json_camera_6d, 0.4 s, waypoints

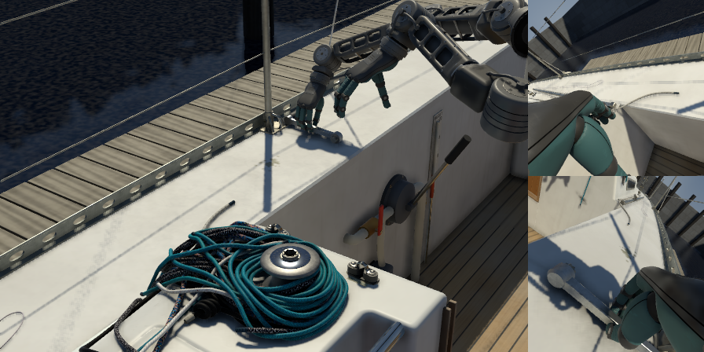R 153 -157 2496, 1 89 46, -60 37 -71, 9, tips 16 37 123, 21 61 125, 4 60 124, -12 59 122. L 226 -160 1803, 2 88 47, 97 -14 21, 96, tips 15 12 123, 21 -106 124, 4 -106 125, -13 -107 122. Base. Camera 1056, -2 -88 -47
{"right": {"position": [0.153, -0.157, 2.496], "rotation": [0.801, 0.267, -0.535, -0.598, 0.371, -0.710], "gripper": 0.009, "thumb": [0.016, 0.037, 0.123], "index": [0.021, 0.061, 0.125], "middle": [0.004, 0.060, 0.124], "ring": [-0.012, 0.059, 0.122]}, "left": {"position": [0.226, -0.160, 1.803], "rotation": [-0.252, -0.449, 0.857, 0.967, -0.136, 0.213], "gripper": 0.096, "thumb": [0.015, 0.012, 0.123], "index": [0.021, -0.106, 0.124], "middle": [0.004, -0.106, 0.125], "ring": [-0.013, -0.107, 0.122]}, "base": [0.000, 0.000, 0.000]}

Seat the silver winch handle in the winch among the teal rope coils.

{"right": {"position": [0.153, -0.156, 2.497], "rotation": [0.802, 0.266, -0.535, -0.597, 0.371, -0.711], "gripper": 0.000, "thumb": [0.023, 0.080, 0.094], "index": [0.019, 0.030, 0.109], "middle": [0.005, 0.044, 0.117], "ring": [-0.012, 0.050, 0.118]}, "left": {"position": [0.226, -0.159, 1.802], "rotation": [-0.252, -0.449, 0.857, 0.967, -0.136, 0.213], "gripper": 0.096, "thumb": [0.015, 0.012, 0.123], "index": [0.021, -0.106, 0.124], "middle": [0.004, -0.106, 0.125], "ring": [-0.013, -0.107, 0.122]}, "base": [0.000, 0.000, 0.000]}
